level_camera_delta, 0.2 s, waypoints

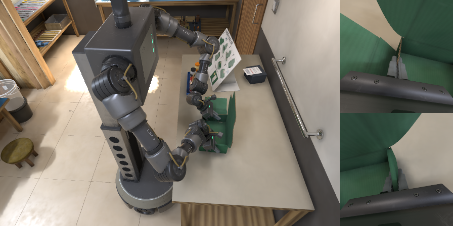R 214 1013 648, 54 84 -9, -16 0 -99, 11. L 250 1000 867, 73 67 -11, -15 0 -99, 2. Base. Camera 1821, -3 74 68, 100 5 0

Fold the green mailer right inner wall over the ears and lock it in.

R501505498500500501497 L500506499500502501498 B500500500
